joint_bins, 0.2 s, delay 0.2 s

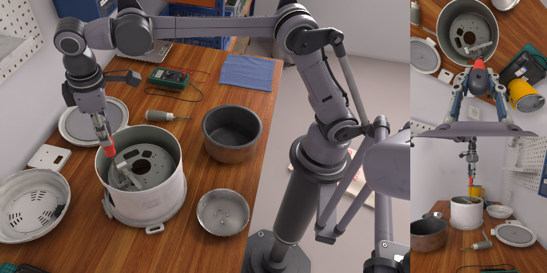R joints -25 32 86 -1 90 -8, 505 231 339, 1 -1 -100, -54 84 -2, 33. Camera 162 634 868, 18 -64 -75, -96 -27 0

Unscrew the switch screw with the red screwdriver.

128 131 124 128 130 126 0
